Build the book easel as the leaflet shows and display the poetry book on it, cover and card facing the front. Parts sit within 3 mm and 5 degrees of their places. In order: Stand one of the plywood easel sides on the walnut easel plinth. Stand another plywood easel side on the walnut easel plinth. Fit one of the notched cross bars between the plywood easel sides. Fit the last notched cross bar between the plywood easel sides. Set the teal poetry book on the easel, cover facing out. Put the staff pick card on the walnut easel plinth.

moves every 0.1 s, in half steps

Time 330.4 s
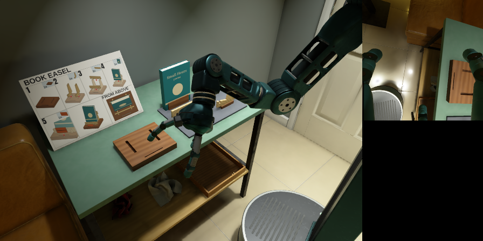C540 R493630370453587483468502595148t500416653i573542653m427542653e572612407

hold
R500494500
R500480500e500482500
R500464500e500464500
R500458500e503456500
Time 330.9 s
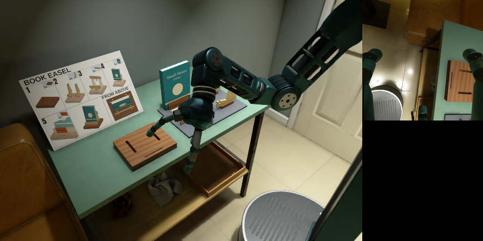C540 R493625370453587483468502595148t500416653i573542653m427542653e572608407

R500468500e503464500
R500482500e503478500
hold
hold
hold
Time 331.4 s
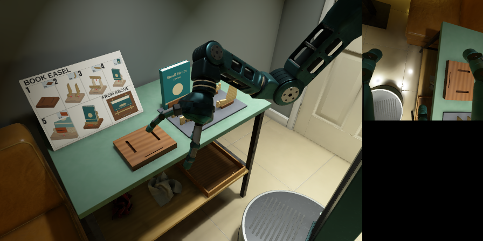C540 R493621370453587483468502595148t500416653i573542653m427542653e572603407

B502500505
B505500515
B510500529
R499500498 B515501543
B520501555
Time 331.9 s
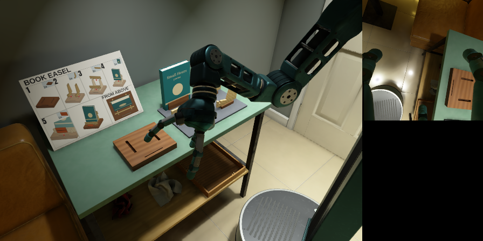C540 R494621359455587478459502591148t500416653i573542653m427542653e569603405

B523501564
B525502571
B526502576
B527502576
R502500499 B527502574
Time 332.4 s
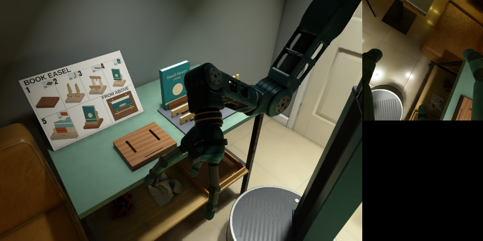C540 R499621330463587467436502577148t500416653i573542653m427542653e559603394

B526502571
B523502564
B519501555
B515501544
R503498500 B511501532
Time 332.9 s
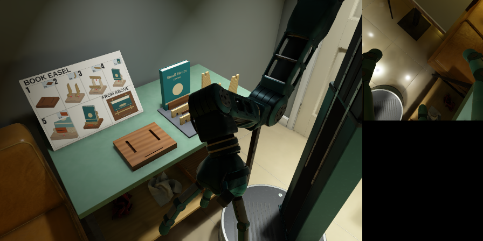C540 R508621309470587460422502562148t500416653i573542653m427542653e554603384

R501498502 B507500518
hold
R498500504
hold
hold
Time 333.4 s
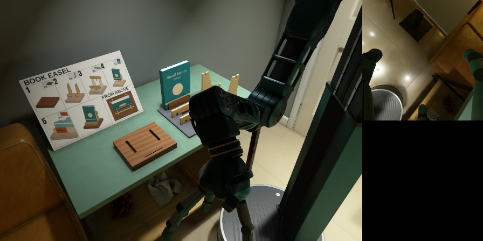C540 R509621308471587460421502561148t500416653i573542653m427542653e553603383

hold
hold
hold
R500498500
hold
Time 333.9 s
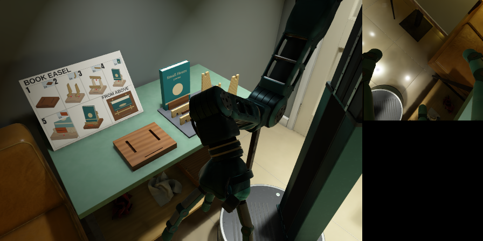C540 R509621308471587460421502561148t500416653i573542653m427542653e553603383

hold
R501500519499506498500t500502500i498499500m502499500
R501502543495512496500t500508500i493496500m507496500
R501504572493520493500t500512500i490494500m510494500
R501502597490526490500t500511500i490494500m510495500
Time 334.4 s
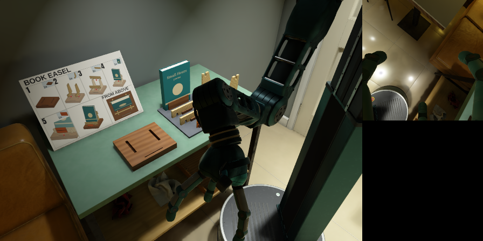C540 R509622319470586459428507569132t500426653i564537653m436537653e556607389

R502502615488532489500t500508500i491495500m509495500
R503504627488536489500t500505500i491495500m509495500
R505506630489538488500t500505500i491495500m509495500
R507504632489538488500t500506500i491495500m509495500
R507504632489540488500t500507500i491495500m509495500
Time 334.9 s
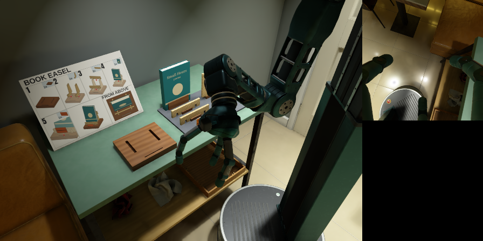C540 R510622352466585460455523586106t500436653i551530653m449530653e570615409

R505504630489540488500t500508500i490494500m510494500
R507504629490542490500t500508500i490494500m510494500
R508504631492542489500t500508500i490494500m510494500
R510504630492544489500t500508500i490494500m510494500
R508504631490544490500t500508500i489494500m511494500
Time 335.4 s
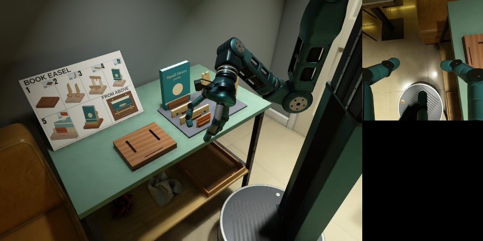C540 R513623387460585465494535593075t500448653i537521653m463521653e587617416

R511506631490544490500t500509500i489494500m511494500
R511506631492544489500t500512500i489494500m511494500
R511506631493544490500t500512500i495497500m505497500
R514506632492544491500t500513500i495497500m505497500
R515506631492544491500t500513500
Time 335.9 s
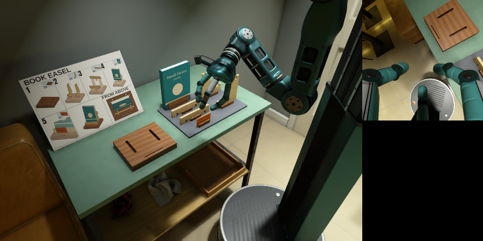C540 R516624422454585473532544584046t500465653i526515653m474515653e590617414

R517506632492544491500t500505498i491495497m509495497
R518506634490542490500t500502500i499499500m501499500
R519506633489540491500t500503499i497498499m503498499
R519506633489538491500t500511497i491495496m509495496
R522506633489538491500t500501500i502501500m498501500
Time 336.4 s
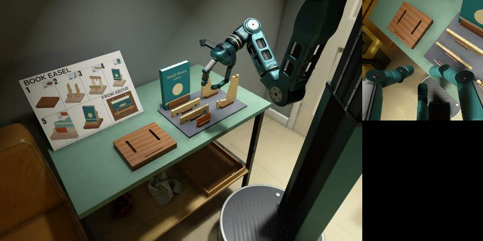C540 R522625456452586481562548561026t500476651i517510650m483510650e584617424

R525506634490536490500t500499501
R527506633489532488500
R528508631486530488500
R528510631486528488500
R528514631487526485500
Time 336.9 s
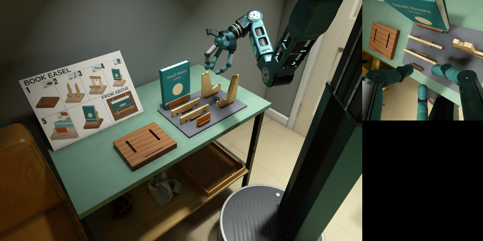C540 R529627490456588482581547535038t500472652i523513652m477513652e581612445

R525518631486526483500
R519524621487524482500
R513528606487522482500
R506532581490518482500
R501536560494514485500
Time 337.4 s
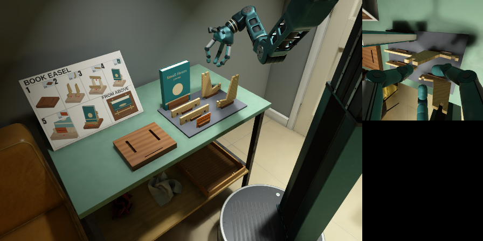C540 R534635517466591478592537513038t500472652i523513652m477513652e580601466

R496532537496510488500
R494522519499506491500
R496512508
hold
hold
hold
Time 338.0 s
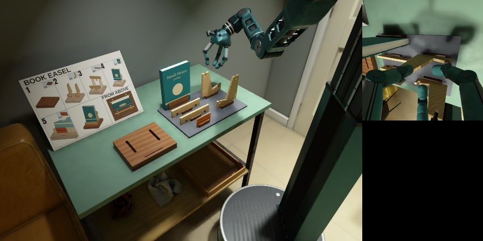C540 R533639521470593478594533509038t500472652i523513652m477513652e578598470

R498512494
R494526487
R486544480
R481558477
R478568476
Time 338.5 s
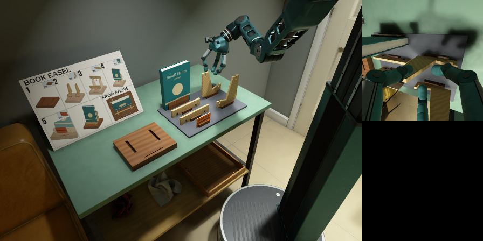C540 R530648517470593478594533509038t500472652i523513652m477513652e577600467

R477566482t500503500i499499500m501499500
R480556485499502498500t500505500i497498500m503498500
R484546487t500505500
R489532491t500505500i497498500m503498500
R493520493t500504500i497498500m503498500
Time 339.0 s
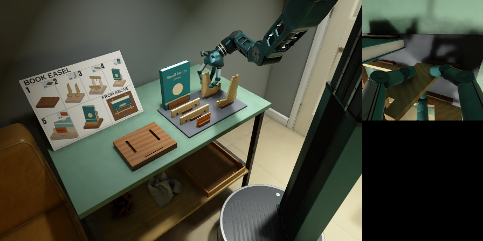C540 R526662513470593477594532508030t500478652i521512652m479512652e575601465

Ri497498500m503498500
Rt500502499
Rt500507497i492495496m508495496
R500500500t500504500i497498500m503498500
Ri498499501m502499501
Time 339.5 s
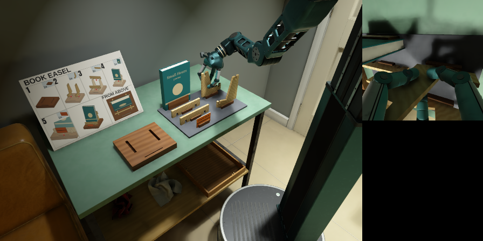C540 R525663513470593477594532508015t500485651i514508650m486508650e575601465

Rt500501502i500500502m496502502
Rt500503501i498499501
Rt500504500i496498500
Rt500505500i496498500
Rt500505500i496498500
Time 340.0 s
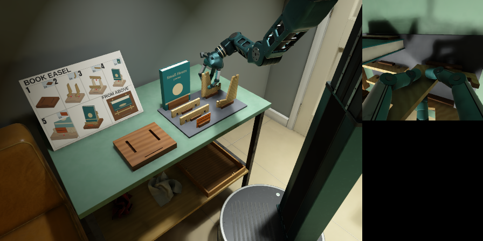C540 R525663513470593477594532508014t500489653i512507652m482510652e575601465

Rt500505500i496498500
Rt500505500i496498500
Rt500504500i496498500
Ri495497500
Rt500505497i495497497m504497498
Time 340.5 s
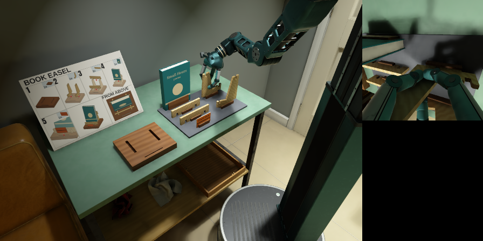C540 R525663513470593477594532508008t500493654i508505654m482511652e575601465

Rt500513492i485491489m515491492
Rt500520486i476486480m524486485
Rt500522485i474485478m526485483
R500498500
R500492500m524486484
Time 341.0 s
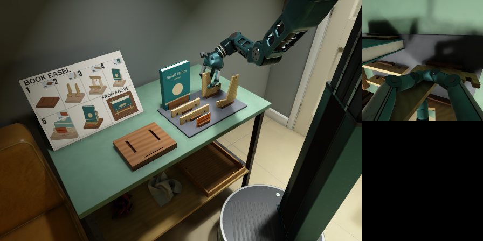C540 R525663513470593477594532508003t500495652i506504651m485509651e575601465

R500484500
R500478500
R500474500
R500474500
R499478498
